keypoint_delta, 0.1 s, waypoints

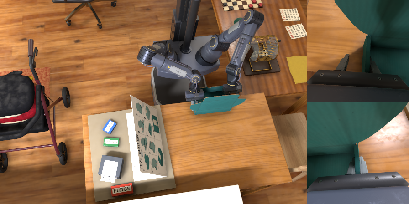R 292 1699 697, 8 82 -57, -99 0 -13, 9. L 532 1698 746, 11 82 -56, -99 4 -14, 51. Base. Camera 2575, 2 92 40, 100 -2 0

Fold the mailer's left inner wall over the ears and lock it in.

R495505499496501499505501500 L503513499511502503502500504 B500500500
